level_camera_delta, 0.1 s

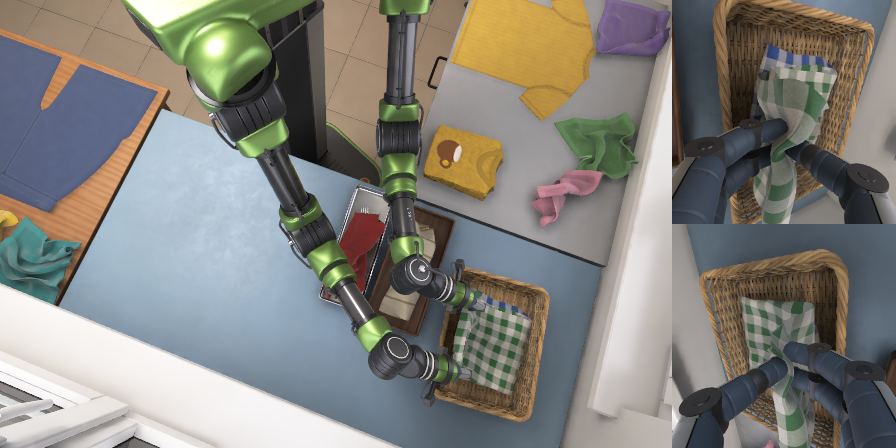R 298 1101 -97, 53 84 -9, -81 54 24, 0, tips 0 -6 142, 12 8 145, -12 8 145. L 340 1101 50, 49 85 -20, 81 -53 -24, 0, tips 0 6 142, 12 -6 144, -12 -7 144. Base. Camera 1268, 1 97 23, 100 -1 0

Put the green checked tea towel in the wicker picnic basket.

R495506501500500501500t500512494i500488494m500489495 L496506501500500500500t500488494i500511495m500510496 B500500500
